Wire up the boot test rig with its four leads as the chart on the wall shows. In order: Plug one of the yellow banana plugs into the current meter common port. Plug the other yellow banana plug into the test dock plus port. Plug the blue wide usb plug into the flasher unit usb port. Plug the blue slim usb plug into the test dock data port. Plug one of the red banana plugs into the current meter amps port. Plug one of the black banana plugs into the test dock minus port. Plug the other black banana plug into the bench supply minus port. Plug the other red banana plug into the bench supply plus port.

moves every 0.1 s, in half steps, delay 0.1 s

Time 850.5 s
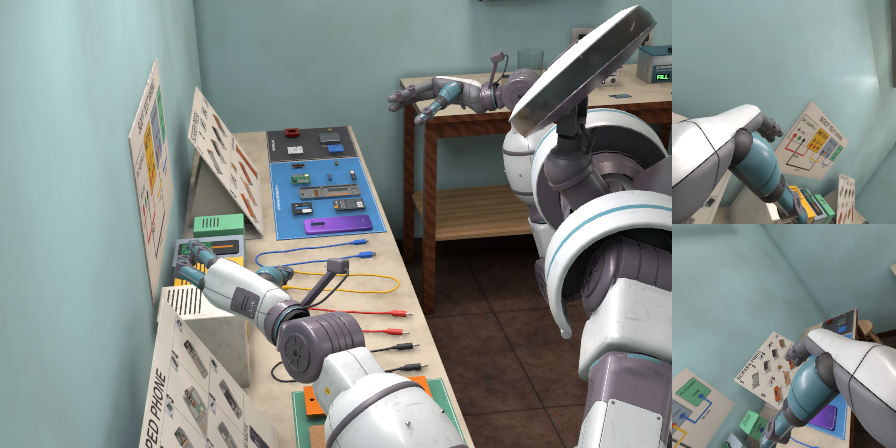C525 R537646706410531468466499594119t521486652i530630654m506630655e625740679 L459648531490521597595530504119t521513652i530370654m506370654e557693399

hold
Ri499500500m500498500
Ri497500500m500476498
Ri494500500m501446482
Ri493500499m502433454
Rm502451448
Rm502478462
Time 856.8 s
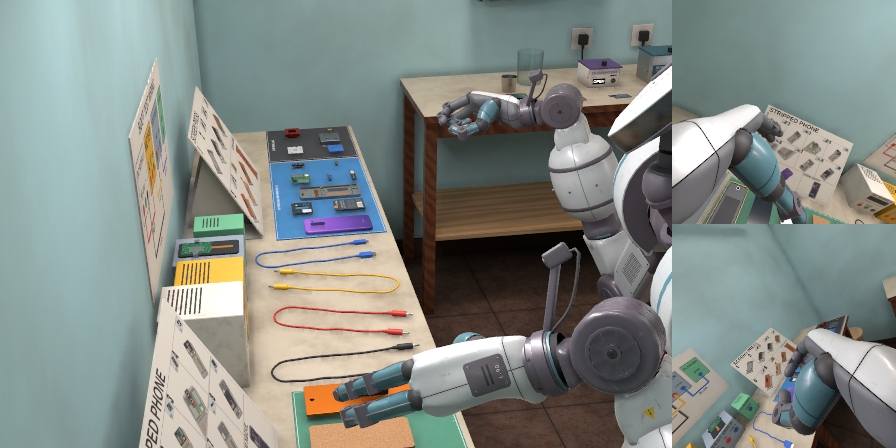C525 R554655694413540471465491593013t524535633i526581635m509554593e656740660 L514642448458557570586500552119t521514652i530370654m506370654e620698374

R432524490504490495500e469500506
R427520478500486494500e464496509
R423514467495484496500e455494510
R424506457494482498500e450492510
R426502448491480498500e446492512
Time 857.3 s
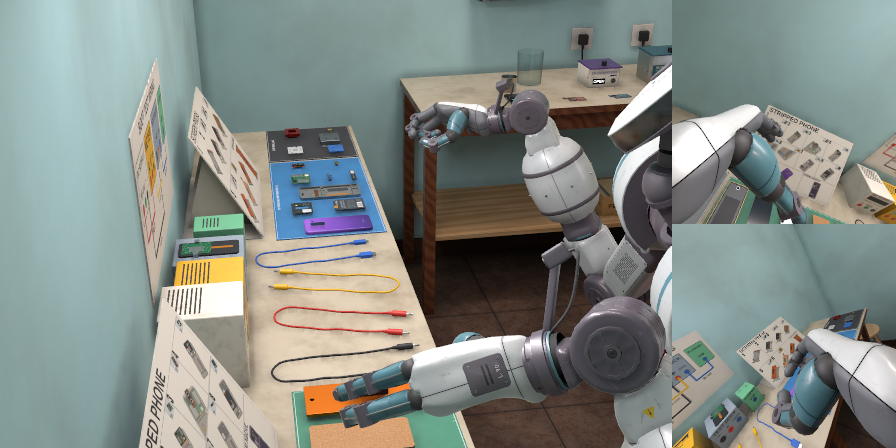C525 R537661690418544463455492589013t524535633i526581635m509554593e648739662 L514642448457557570586500552119t521514652i530370654m506370654e620698374

R430496441491480498500e443488515
R433492436491480495500e442486514
R436488433491478495500e440482515
R436484430491478495500e437478515
R437486426491478495500e437478515
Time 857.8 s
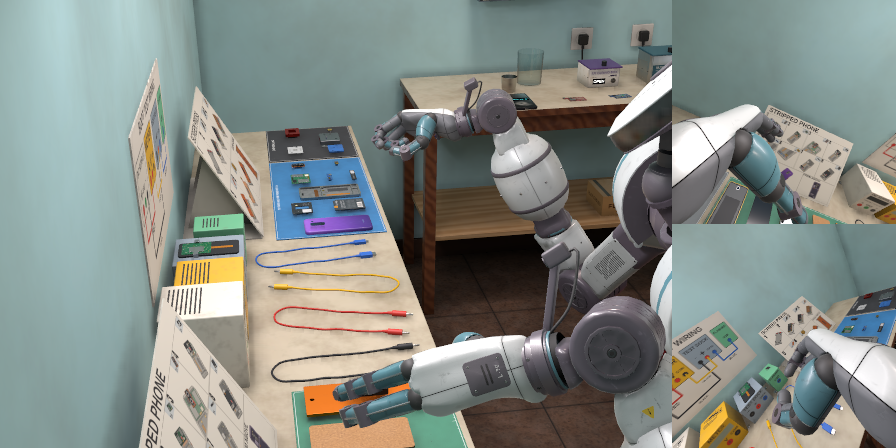C525 R520659674428543446440500580013t524535633i526581635m509554593e634735666 L514642448457557570586500552119t521514652i530370654m506370654e620698374

R438484422492478494500e437474515
R442486420494476492500e437470515
R445482420495476491500e436466514
R447482417495476491500e436464514
R450482416496478489500
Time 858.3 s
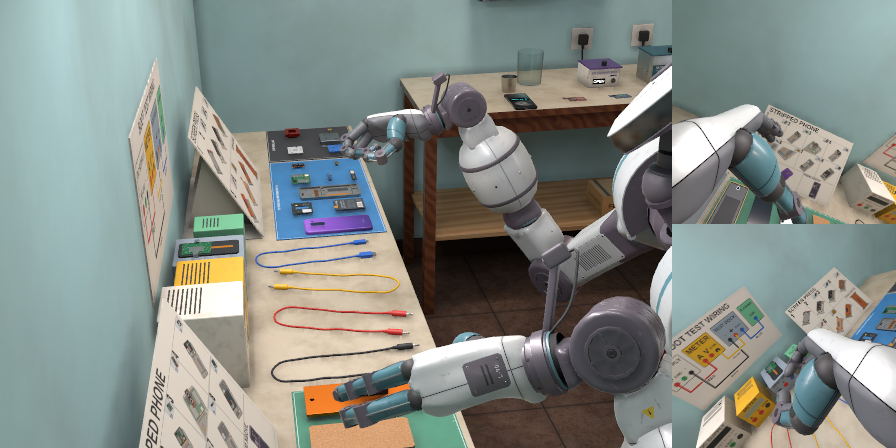C525 R506656654443544430426509566013t524535633i526581635m509554593e618728669 L514642448458557570586500552119t521514652i530370654m506370654e620698374

R454486415497478487500
R459486416499478486500e439454514
R461486415500480484500e440450515
R466488419501480483500e445446516
R470490420503482484500e446446515
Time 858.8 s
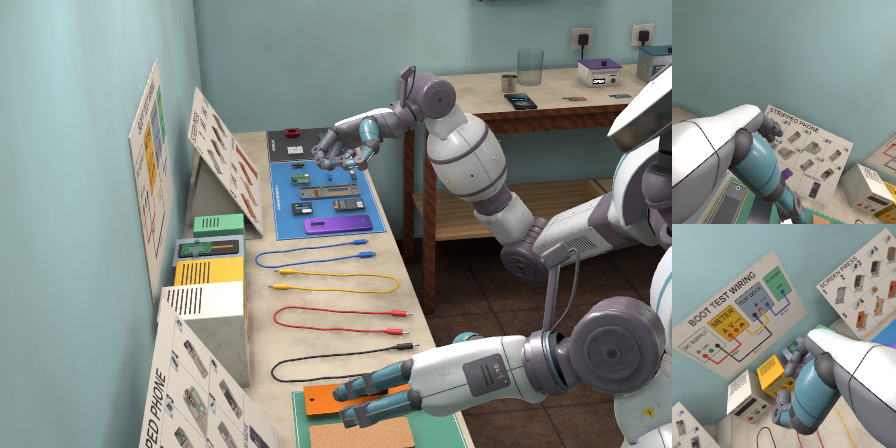C525 R495652632463548421416519551013t524535633i526581635m509554593e602717673 L514642448458557570586500552119t521514652i530370654m506370654e620698374

R472492424504482483500e449444514
R477494428505484481500e450440513
R480496434507486480500e453436513
R485500437507488480500e457436514
R488502443510488479500e460434513
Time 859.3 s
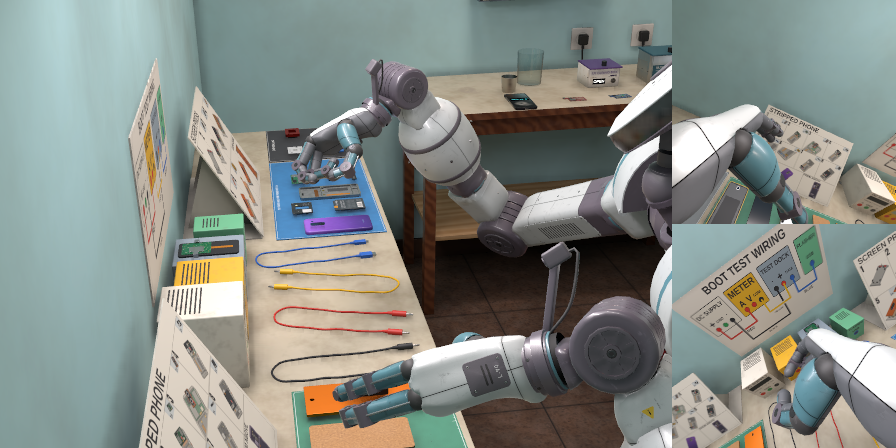C525 R490651613483556419413531539013t524535633i526581635m509554593e589702676 L514642448458557570586500552119t521514652i530370654m506370654e620698374

R490502450510490479500e463432513
R489504457512492479500e467430511
R494506464512496479500e470430511
R496506471512498479500e474426512
R498508477514498478500e478432510
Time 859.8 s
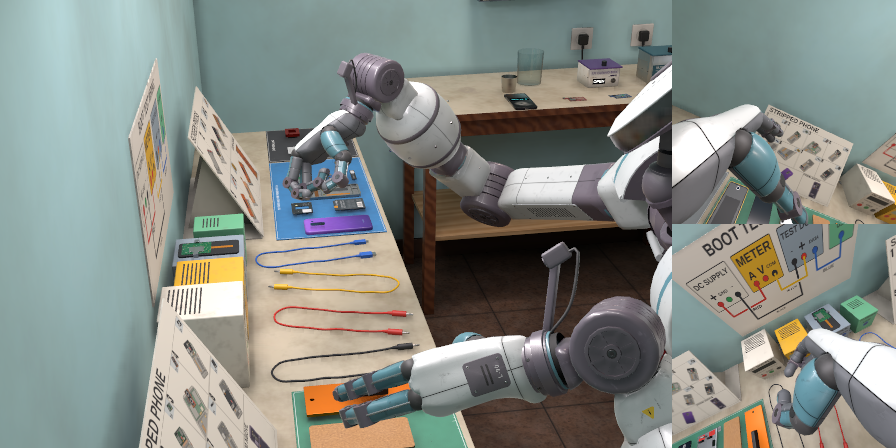C525 R488653601500565424417543536013t524535633i526581635m509554593e580685679 L514642448457557570586500552119t521514652i530370654m506370654e620698374

R496508486514500478500e479428509
R496508492514502478500e484428510
R498510499515504479500e490428512
R502508504515506479500e492428509
R504508511515508479500e495430509
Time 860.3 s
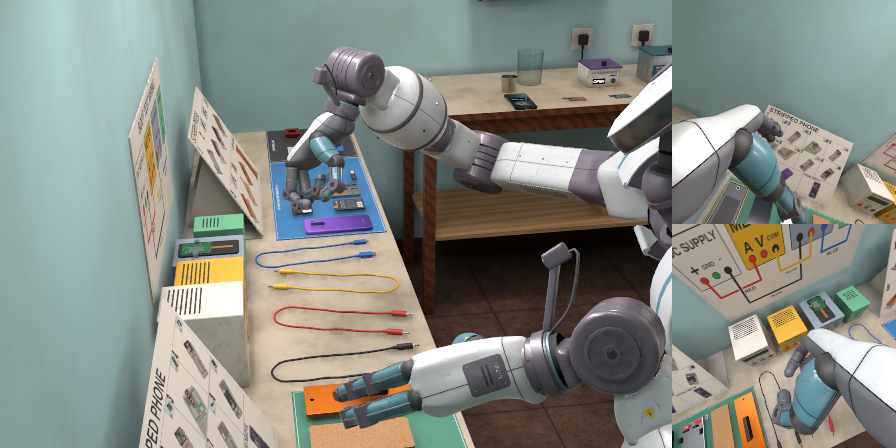C525 R488655597513572432427554543013t524535633i526581635m509554593e575667682 L514643448458557570586500552119t521514652i530370654m506370654e620698374

R503506518514508480500e498432509
R503506524515510482500e501434508
R504502527515510482500e506434508
R506502531514512483500e508436506
R507500535513514482500e510440506
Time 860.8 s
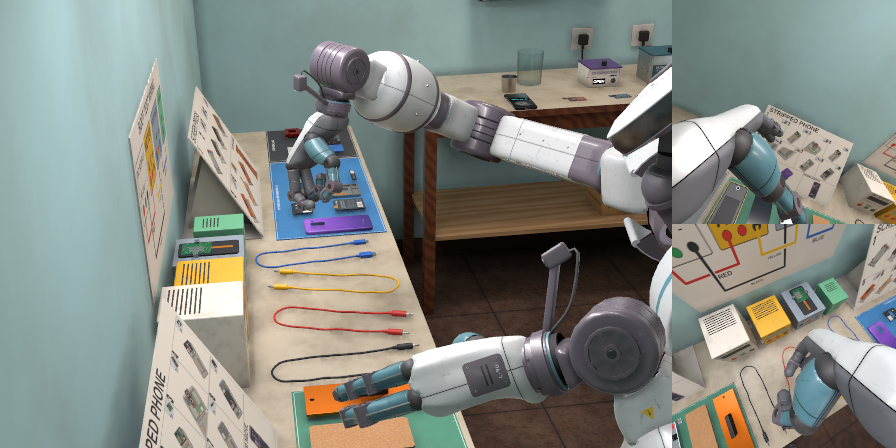C525 R489657602521577440441559555013t524535633i526581635m509554593e575651684 L514642448458557570586500552119t521514652i530370654m506370654e620698374

R506502539513514482500e510444506
R508496540513514485500e513442506
R508498543513516485500e512448505
R508494543512516486500e515446504
R510498545512518486500e515450504
